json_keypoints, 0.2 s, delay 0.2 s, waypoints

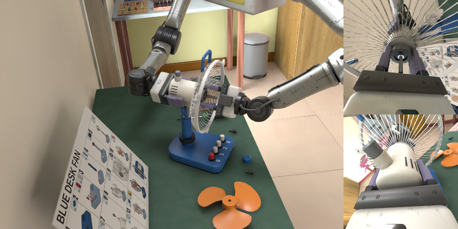R 446 216 238, -51 86 -6, 82 46 -34, 69. L 412 283 243, 51 -86 8, 51 22 -83, 45. Base. Camera 983 1041 812, -42 -72 -55, -83 55 -9
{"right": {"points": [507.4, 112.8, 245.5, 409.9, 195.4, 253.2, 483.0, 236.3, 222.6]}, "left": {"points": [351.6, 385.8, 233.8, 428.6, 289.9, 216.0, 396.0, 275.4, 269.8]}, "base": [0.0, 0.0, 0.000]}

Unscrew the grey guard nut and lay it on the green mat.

{"right": {"points": [507.0, 112.6, 247.3, 413.7, 197.8, 251.7, 479.0, 233.8, 224.7]}, "left": {"points": [348.6, 388.6, 232.9, 402.9, 279.7, 214.6, 416.4, 291.6, 266.5]}, "base": [-0.1, -0.2, 0.001]}
